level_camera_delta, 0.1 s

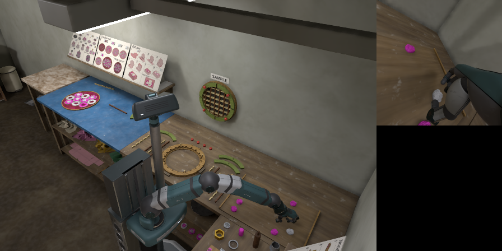R 529 1332 906, -1 100 0, 100 1 0, 29, tips 16 16 107, 16 78 108, 7 43 74. Base. Camera 1393, -1 59 81, 100 1 0

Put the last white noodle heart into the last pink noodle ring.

R525509476500503499500t499499500i500500500m500500499 B500500500
